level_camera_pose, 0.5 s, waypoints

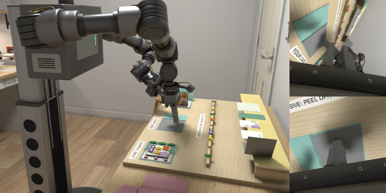R 132 429 1038, 17 98 -5, -27 0 -96, 0. L 113 365 1149, 60 40 -69, 44 -89 -13, 17. Base. Camera 474, 0 30 95, 100 0 0
R533607510517598495473500404000 L528591537560540431544411487017 B500500500

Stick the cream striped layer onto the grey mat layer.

R531612510517598495473500404000 L557587543560540431545412487017
